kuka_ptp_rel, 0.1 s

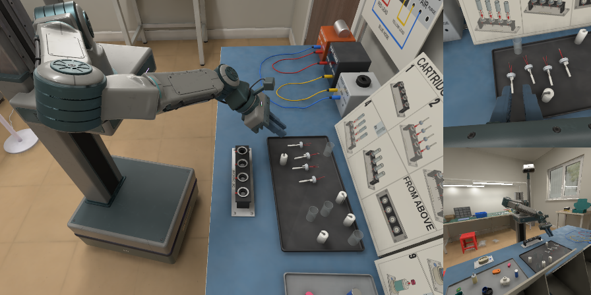R joints 57 80 68 121 34 -51 88, 637 -12 88, 73 7 -68, 9 -100 0, 16. Torso joints 533. Base. Camera 617 -579 652, -17 63 -76, 97 22 -4

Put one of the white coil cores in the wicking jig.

PTP_REL {A1 -0.82, A2 0.63, A3 -0.31, A4 -0.99, A5 -0.38, A6 0.03, A7 0.08}
